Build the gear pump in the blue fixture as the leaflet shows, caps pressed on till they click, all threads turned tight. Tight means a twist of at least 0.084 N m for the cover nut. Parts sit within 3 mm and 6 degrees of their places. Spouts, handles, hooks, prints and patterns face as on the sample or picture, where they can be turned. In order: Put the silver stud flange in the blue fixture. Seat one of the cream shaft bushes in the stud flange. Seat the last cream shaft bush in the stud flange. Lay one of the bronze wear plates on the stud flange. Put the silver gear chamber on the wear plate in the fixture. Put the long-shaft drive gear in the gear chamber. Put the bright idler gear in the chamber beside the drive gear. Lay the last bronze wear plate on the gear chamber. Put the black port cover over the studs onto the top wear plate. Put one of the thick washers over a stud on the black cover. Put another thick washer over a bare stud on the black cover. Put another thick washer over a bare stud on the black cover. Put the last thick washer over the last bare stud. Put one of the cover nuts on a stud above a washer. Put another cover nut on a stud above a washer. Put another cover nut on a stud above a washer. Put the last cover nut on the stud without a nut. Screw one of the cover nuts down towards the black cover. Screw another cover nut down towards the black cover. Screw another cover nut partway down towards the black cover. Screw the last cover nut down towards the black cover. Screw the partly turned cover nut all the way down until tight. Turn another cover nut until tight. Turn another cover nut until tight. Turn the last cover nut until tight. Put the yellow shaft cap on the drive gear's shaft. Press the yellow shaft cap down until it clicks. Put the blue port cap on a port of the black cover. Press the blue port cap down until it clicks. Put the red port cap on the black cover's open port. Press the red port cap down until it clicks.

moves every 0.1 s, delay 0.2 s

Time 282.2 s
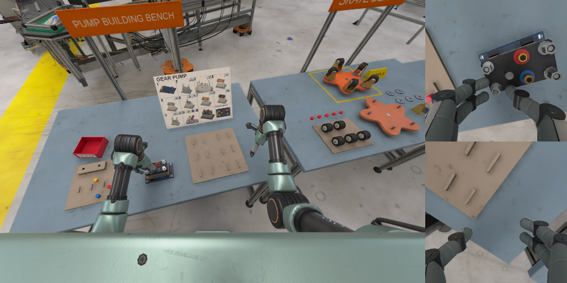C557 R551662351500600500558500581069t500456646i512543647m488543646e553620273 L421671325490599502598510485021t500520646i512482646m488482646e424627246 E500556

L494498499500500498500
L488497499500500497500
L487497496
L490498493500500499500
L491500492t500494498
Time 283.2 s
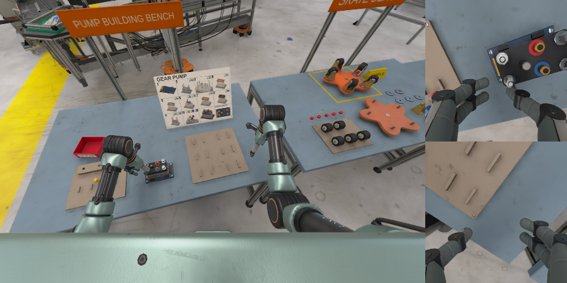C556 R551662351500600500558500581069t500456646i512543647m488543646e553620273 L413671325493600501598507484018t500518645i512482646m488482646e414624245 E500556

L506499511t500498500
L509499506t500503501
L509499500t500504502
L508499495t500504501
L506500491t500505502
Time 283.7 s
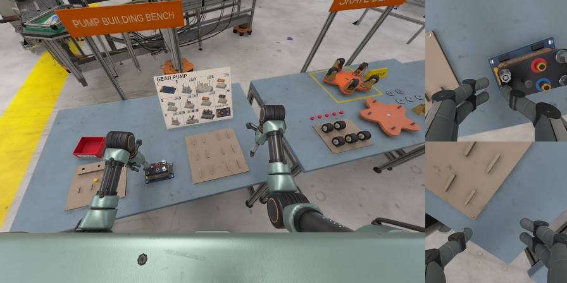C557 R551662351500600500558500581069t500456646i512543647m488543646e552620272 L416670328493600502599507485015t500514644i512482646m488482646e417625248 E500556

L505500488t500507502
L502500486t500509503
L498501486t500510503
L494501490
L492501494t500507502
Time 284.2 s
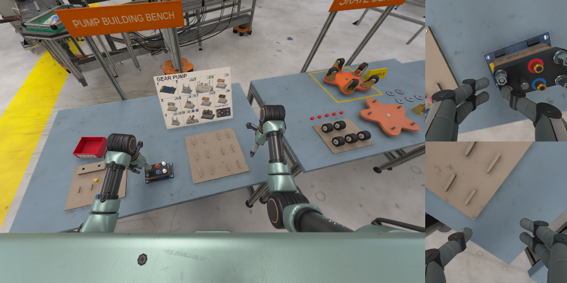C557 R551662351500600500558500581069t500456646i512543647m488543646e552620272 L416670324493600502599507485020t500519645i512482646m488482646e417625245 E500556

L492502500
L492502503
L496502506t500500501
L499503507t500499500
L504502506t500499500
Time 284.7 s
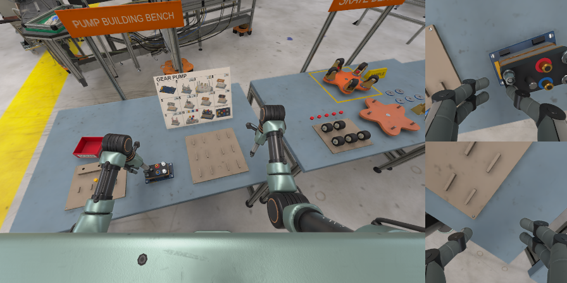C557 R551662351500600500558500581069t500456646i512543647m488543646e552620273 L413670326493600502599507485024t500523646i512482646m488482646e414624246 E500556

L507500503t500499500
L509499498t500501500
L510499494
L508500490t500504501
L506500489
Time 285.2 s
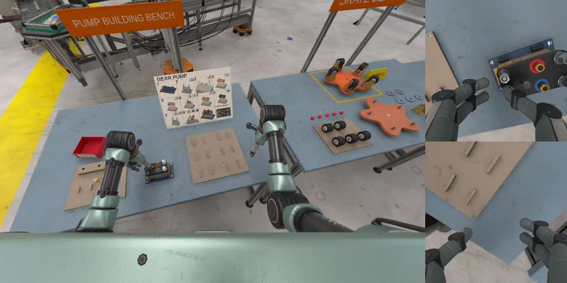C557 R552662351500600500558500581069t500456646i512543647m488543646e553620272 L417670328493600502599507485018t500517645i512482646m488482646e418625248 E500556

L510501490500500502500
L514502493500500503500t500505501
L512502496
hold
Lt500499500
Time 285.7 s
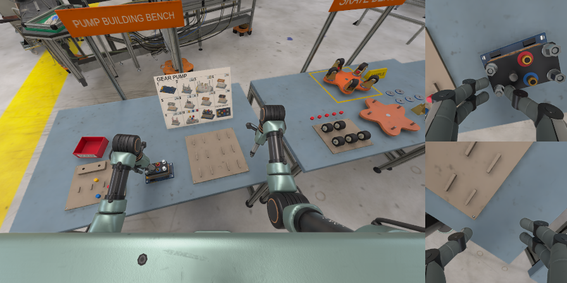C557 R551662351500600500558500581069t500456646i512543647m488543646e552620273 L421671325490599502598510485022t500522646i512482646m488482646e424627246 E500556

Lt500497499
hold
Lt500498500
L497498499
L491497499500500498500
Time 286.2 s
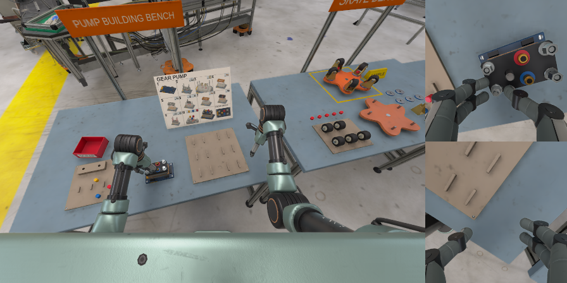C557 R552662351500600500558500581069t500456646i512543647m488543646e553620273 L421671325490600502598510485020t500519645i512482646m488482646e424627246 E500556

L488498497499500497500
L489499493
L490499492t500497499
L490499494t500494498
L489499499t500493498
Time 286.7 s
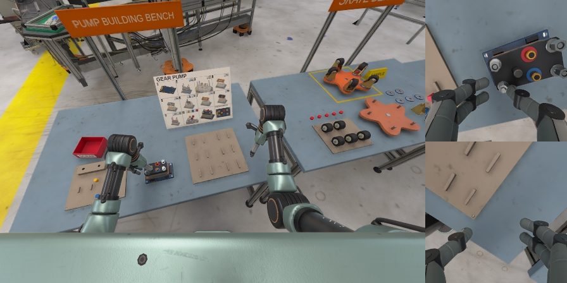C557 R551662351500600500558500581069t500456646i512543647m488543646e552620273 L416671323493600501599507485025t500524647i512482646m488482646e417625244 E500556

L490500505t500491497
L492500510t500491497
L497499512501500500500t500492497
L502499512t500496499
L508499509
